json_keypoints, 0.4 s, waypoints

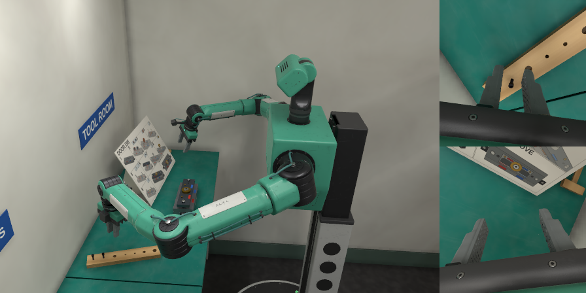R 550 -484 153, 33 -16 -93, 50 -80 32, 65. L 710 152 106, 8 -5 -100, -84 53 -10, 24. Base. Camera 247 1253 1071, 6 -88 -46, -100 -8 3
{"right": {"points": [509.5, -463.9, 264.8, 528.2, -449.5, 139.7, 571.0, -517.6, 167.1]}, "left": {"points": [699.8, 157.3, 225.8, 691.3, 163.4, 104.3, 728.5, 139.9, 108.5]}, "base": [0.0, 0.0, 0.000]}

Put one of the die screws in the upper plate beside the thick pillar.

{"right": {"points": [509.6, -463.7, 264.8, 528.3, -449.3, 139.7, 571.1, -517.4, 167.1]}, "left": {"points": [736.6, 198.4, 190.3, 719.9, 212.7, 70.3, 753.0, 183.5, 70.3]}}
